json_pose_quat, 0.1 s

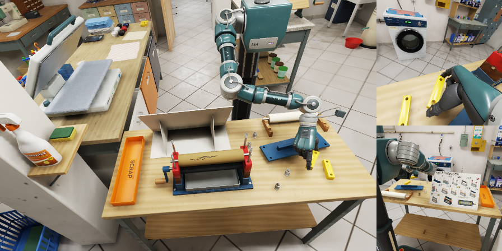R 613 148 923, 26 33 -91, 79 -61 0, 61, tips 15 -6 125, 15 95 126, 6 45 64, -10 43 57, -22 41 52. Base. Camera 1090 -277 1630, -70 -10 -71, -4 99 -10
{"arm": {"position": [0.613, 0.148, 0.923], "rotation": [0.094, -0.876, -0.431, -0.195], "gripper": 0.061, "thumb": [0.015, -0.006, 0.125], "index": [0.015, 0.095, 0.126], "middle": [0.006, 0.045, 0.064], "ring": [-0.010, 0.043, 0.057], "little": [-0.022, 0.041, 0.052]}, "base": [0.000, 0.000, 0.000]}

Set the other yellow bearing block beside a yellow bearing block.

{"arm": {"position": [0.612, 0.165, 0.871], "rotation": [0.091, -0.883, -0.417, -0.196], "gripper": 0.047, "thumb": [0.016, 0.021, 0.128], "index": [0.016, 0.067, 0.127], "ring": [-0.010, 0.042, 0.057], "little": [-0.021, 0.041, 0.052]}}
